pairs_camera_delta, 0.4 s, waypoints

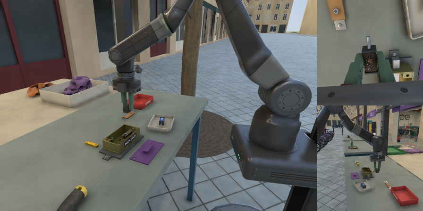R -131 4 800, 0 93 38, 90 16 -40, 21. Base. Camera 404, 0 -93 -38

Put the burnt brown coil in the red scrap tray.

position x=+9 y=-50 z=+134 rotation rx=+0.3 ry=+0.0 rz=+0.0 grip=-21 | base forward=+0 left=+0 turn_left=+0.0
